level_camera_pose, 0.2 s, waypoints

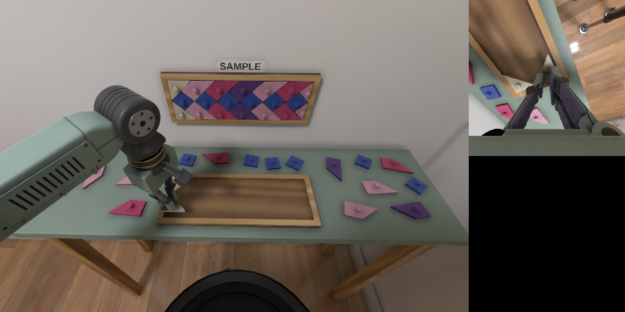R -150 450 276, 3 100 2, -46 3 -89, 10. Base. Camera 510, 0 74 67, 100 0 0
R463612319503600502454503411010 B500500500

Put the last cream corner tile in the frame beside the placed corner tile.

R463616319503600502455503411000
